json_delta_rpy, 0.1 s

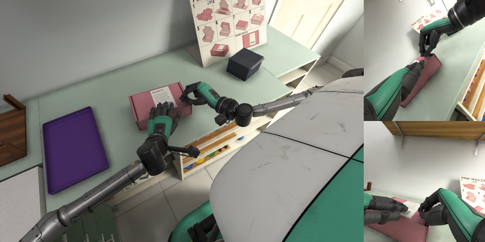R 510 -76 985, 59 53 -61, 76 -12 63, 0, tips 15 44 124, 24 51 125, 6 51 125, -10 41 61, -21 40 56. L 445 31 930, 28 -17 -95, -81 49 -32, 29, tips 55 -104 74, 27 -144 97, 4 -151 104, -17 -145 97, -40 -123 85. Base. Camera 144 133 1464, 49 -26 -83, -50 -86 -3

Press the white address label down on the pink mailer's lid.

{"right": {"position": {"x": 0.1, "y": -4.4, "z": 13.5}, "rotation": {"roll": 0.9, "pitch": -1.4, "yaw": 1.7}, "grip": 0.07, "thumb": {"thumb_x": -0.2, "thumb_y": -12.5, "thumb_z": 1.2}, "index": {"index_x": 1.0, "index_y": 10.3, "index_z": 1.0}, "middle": {"middle_x": 0.4, "middle_y": 9.8, "middle_z": 0.9}, "ring": {"ring_x": 0.1, "ring_y": -0.5, "ring_z": 1.5}, "little": {"little_x": -0.5, "little_y": -0.5, "little_z": 1.4}}, "left": {"position": {"x": 0.3, "y": 0.6, "z": 6.2}, "rotation": {"roll": -0.1, "pitch": 0.3, "yaw": -0.2}, "middle": {"middle_x": -0.1, "middle_y": -0.9, "middle_z": -1.0}}}
